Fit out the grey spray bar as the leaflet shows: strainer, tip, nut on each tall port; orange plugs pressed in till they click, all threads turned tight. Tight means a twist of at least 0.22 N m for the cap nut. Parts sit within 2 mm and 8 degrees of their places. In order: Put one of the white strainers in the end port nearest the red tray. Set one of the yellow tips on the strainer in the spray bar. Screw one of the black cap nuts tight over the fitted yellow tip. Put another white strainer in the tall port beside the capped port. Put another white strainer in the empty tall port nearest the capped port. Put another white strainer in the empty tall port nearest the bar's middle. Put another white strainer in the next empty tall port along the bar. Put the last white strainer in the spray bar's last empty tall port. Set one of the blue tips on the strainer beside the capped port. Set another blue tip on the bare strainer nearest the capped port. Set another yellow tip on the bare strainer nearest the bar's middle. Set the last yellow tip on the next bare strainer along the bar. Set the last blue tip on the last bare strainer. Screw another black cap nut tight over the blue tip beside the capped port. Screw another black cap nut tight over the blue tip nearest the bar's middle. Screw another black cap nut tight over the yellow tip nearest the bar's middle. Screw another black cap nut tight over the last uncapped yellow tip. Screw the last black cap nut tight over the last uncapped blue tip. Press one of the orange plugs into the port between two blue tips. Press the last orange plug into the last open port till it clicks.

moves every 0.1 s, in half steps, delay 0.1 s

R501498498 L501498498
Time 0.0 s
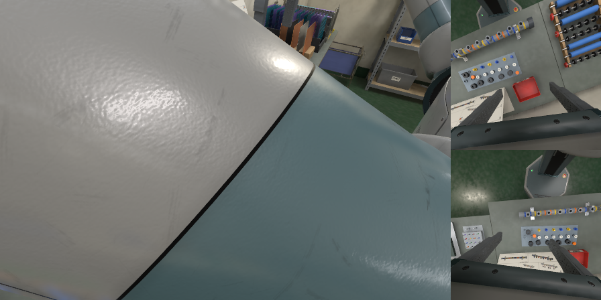C538 R529533413500600500437500422128e604481448 L443538349500600500438500422128e447485265

B498504500
B494514500
B487528499
B482540499
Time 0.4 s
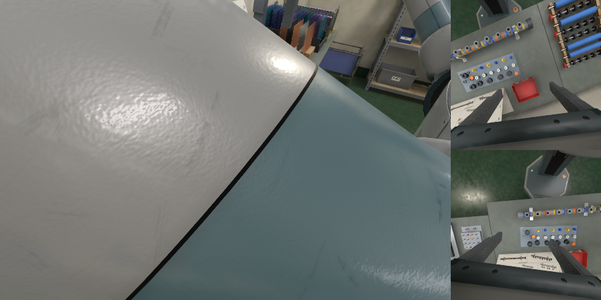C538 R528533410500600499437499422128e603481446 L442538346500600499437499422128e446485262

B478549499
B476553499
B476553498
B478549498
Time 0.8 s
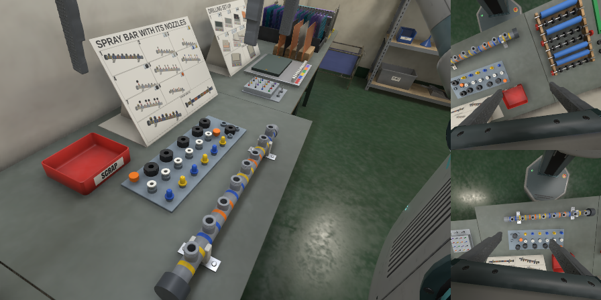C538 R522532386500600500437500422128e598481425 L436538322500600500437500422128e441485241

B482540499
B487529500
B493515500
hold
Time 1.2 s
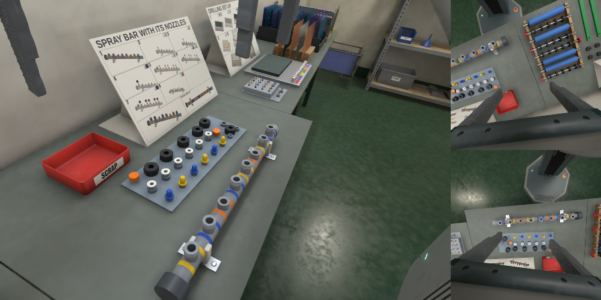C538 R518532369500600500437501422128e594481406 L431538306500600500437500422128e436485224

hold
hold
hold
hold
